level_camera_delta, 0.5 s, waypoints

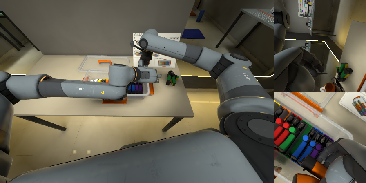R 20 451 432, -14 70 -70, -3 71 71, 51, tips 17 9 124, 26 78 125, 6 75 124, -14 42 57. L 67 386 350, 16 71 69, -99 10 12, 45, tips 16 -16 123, 26 -77 124, 6 -77 125, -13 -40 66. Base. Camera 661, 0 83 56, 100 0 0

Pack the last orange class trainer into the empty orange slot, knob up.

R500500500500500500485t504534494i499484497m500484495r500499501 L504519519502502501487t500493500i500506500m500508500r500500500 B500500500
